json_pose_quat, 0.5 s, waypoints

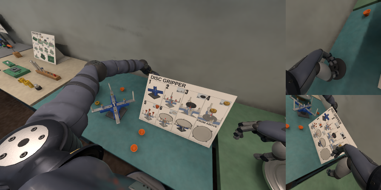R 380 -199 246, 0 0 -100, 70 71 0, 46, tips 15 16 124, 24 77 126, 6 77 125, -10 40 66, -22 39 59. L 716 274 57, 0 0 -100, -86 51 0, 23, tips 15 -28 124, 24 -65 126, 7 -66 125, -10 -42 56, -22 -42 51. Base. Head 30 46. Camera 120 40 585, 60 35 -72, 50 -87 0
{"right": {"position": [0.380, -0.199, 0.246], "rotation": [0.002, 0.381, 0.925, 0.001], "gripper": 0.046, "thumb": [0.015, 0.016, 0.124], "index": [0.024, 0.077, 0.126], "middle": [0.006, 0.077, 0.125], "ring": [-0.010, 0.040, 0.066], "little": [-0.022, 0.039, 0.059]}, "left": {"position": [0.716, 0.274, 0.057], "rotation": [0.000, 0.497, -0.868, -0.001], "gripper": 0.023, "thumb": [0.015, -0.028, 0.124], "index": [0.024, -0.065, 0.126], "middle": [0.007, -0.066, 0.125], "ring": [-0.010, -0.042, 0.056], "little": [-0.022, -0.042, 0.051]}, "base": [0.000, 0.000, 0.000], "head": [0.523, 0.803]}

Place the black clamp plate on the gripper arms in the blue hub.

{"right": {"thumb": [0.015, 0.017, 0.124], "little": [-0.021, 0.039, 0.059]}, "left": {"position": [0.698, 0.290, 0.121], "gripper": 0.008, "thumb": [0.016, -0.039, 0.121], "index": [0.023, -0.058, 0.124], "middle": [0.007, -0.061, 0.123], "ring": [-0.010, -0.042, 0.057], "little": [-0.022, -0.041, 0.051]}, "base": [0.000, 0.000, 0.001], "head": [0.521, 0.802]}
